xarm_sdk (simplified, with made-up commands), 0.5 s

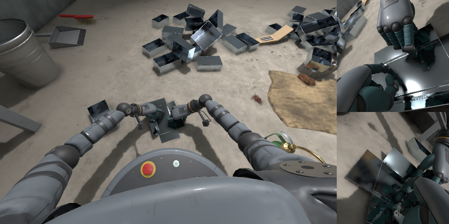R 415 -106 -1, 11 16 -98, -4 99 16, 24, tips 18 20 105, 16 76 107, 6 43 74, -9 40 66, -21 39 60. L 457 20 5, 2 -6 -100, -47 88 -6, 0, tips 32 -78 94, 29 -116 119, 5 -40 64, -10 -37 59, -22 -37 55. Head -10 60. Camera 116 -11 645, 49 -9 -87, -17 -98 0
right.set_servo_cartesian([415.4, -106.4, -1.0, 171.0, 6.4, -179.0])
right.set_gripper_position(214)
right.move_thumb(18.5, 20.2, 105.1)
right.move_index(16.2, 75.6, 107.3)
right.move_middle(6.3, 43.2, 73.9)
right.move_ring(-9.5, 40.3, 65.7)
right.move_little(-21.3, 39.1, 59.5)
left.set_servo_cartesian([456.9, 19.6, 5.4, -176.5, -0.5, -152.2])
left.set_gripper_position(0)
left.move_thumb(32.4, -78.0, 94.3)
left.move_index(28.7, -115.5, 119.1)
left.move_middle(5.5, -40.0, 64.2)
left.move_ring(-10.0, -37.2, 58.7)
left.move_little(-22.0, -37.2, 54.8)
head.move(-10.0, 60.0)

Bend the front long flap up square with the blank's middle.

right.set_servo_cartesian([415.8, -107.1, -10.5, 183.5, 8.3, -177.1])
right.set_gripper_position(103)
right.move_thumb(16.5, 22.6, 105.8)
right.move_index(16.8, 72.8, 107.2)
right.move_middle(6.3, 43.2, 71.9)
right.move_ring(-10.5, 40.2, 63.7)
right.move_little(-21.3, 39.1, 57.5)
left.set_servo_cartesian([452.4, 26.8, -8.4, -180.0, -0.2, -152.2])
left.move_thumb(32.3, -78.1, 94.3)
left.move_index(25.6, -90.8, 126.0)
left.move_middle(5.5, -40.0, 64.1)
left.move_ring(-10.2, -37.4, 58.8)
left.move_little(-21.7, -36.8, 55.2)
